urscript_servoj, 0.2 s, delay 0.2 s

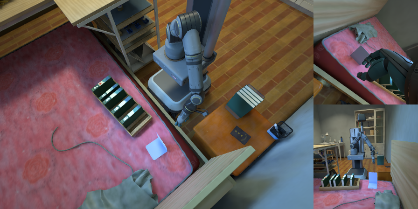R joints -59 36 4 109 119 -35 -62, 327 359 258, -9 4 -99, 99 -6 -9, 26, tips 13 20 105, 18 58 105, 3 58 105. Torso joints 248. Base. Camera 555 509 1135, -20 -35 -92, -77 64 -8
servoj([-1.0285, 0.6363, 0.0740, 1.8953, 2.0805, -0.6151, -1.0863])
rq_move(174)
set_thumb([0.013, 0.020, 0.105])
set_index([0.018, 0.058, 0.105])
set_middle([0.003, 0.058, 0.105])
set_torso([0.248])
set_base([0.000, 0.000, 0.0000])

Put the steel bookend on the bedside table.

servoj([-0.8601, 0.9195, 0.0853, 1.4411, 2.1375, -0.8006, -1.4361])
rq_move(175)
